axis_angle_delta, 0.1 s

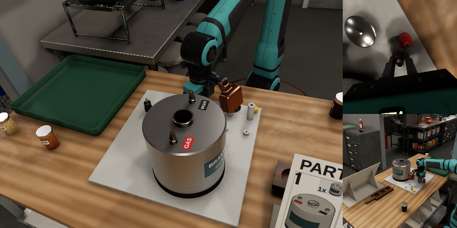R 555 -51 31, 0 0 -100, -98 17 0, 26. Base. Camera 1112 295 652, -54 -47 -70, -57 82 -11

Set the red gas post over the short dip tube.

position: 0.0 0.0 0.2; gripper: 0.0
